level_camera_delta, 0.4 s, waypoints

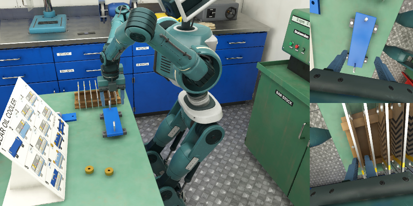R -211 709 1319, 0 100 0, -97 0 -25, 19. L -172 634 1036, 0 100 0, 97 0 25, 72. Base. Camera 750, 1 52 85, 100 -2 0

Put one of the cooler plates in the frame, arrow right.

R500500500500500500481 B500500500
